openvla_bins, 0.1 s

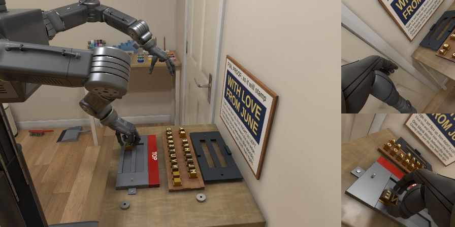R -158 110 895, 0 87 49, 100 -1 1, 32, tips 13 17 105, 20 62 106, 6 61 105, -8 34 55, -18 33 49. L -42 -182 1072, 0 88 47, -99 -8 14, 81, tips 13 10 103, 18 -89 104, 3 -90 105, -11 -90 102, -24 -88 86. Base. Camera 555, 0 -88 -47

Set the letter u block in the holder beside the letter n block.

134 126 124 128 127 128 103 128 128 128 128 128 128 128 128 128 128 128 128 128 128 128 128 128 128 128 128 128 255 128 128 128 128 128 128 128 128 128 128 128 128 128 128 128 128 128 128
